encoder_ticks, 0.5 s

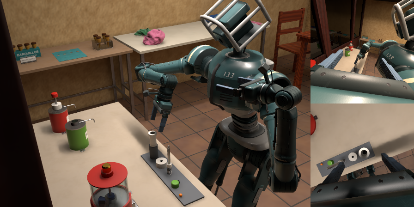R joints 71 47 -74 140 -116 103 97, 347 -158 997, 31 -5 -95, -18 -98 -1, 110. L joints 31 39 42 137 -50 88 -3, 243 216 1301, 24 -97 -7, -97 -23 -8, 110. Torso joints 433. Base. Camera 935 1022 1751, -40 -80 -44, -88 47 -5
2853,2583,1208,3640,732,3225,3147,110,2398,2487,2523,3609,1484,3051,2015,110,433,0,0,2048

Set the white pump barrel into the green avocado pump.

2843,2595,1188,3624,709,3204,3127,70,2400,2489,2521,3609,1483,3050,2016,110,432,0,0,2048
